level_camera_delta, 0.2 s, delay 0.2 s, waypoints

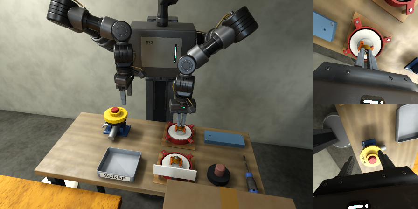R -128 501 799, 0 100 0, -19 0 -98, 70. L 122 606 749, 0 100 0, -100 0 -8, 10. Base. Camera 1552, 1 56 83, 100 -2 0

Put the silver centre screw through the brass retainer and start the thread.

R501500501500500500500 L500501500500460500507 B500500500
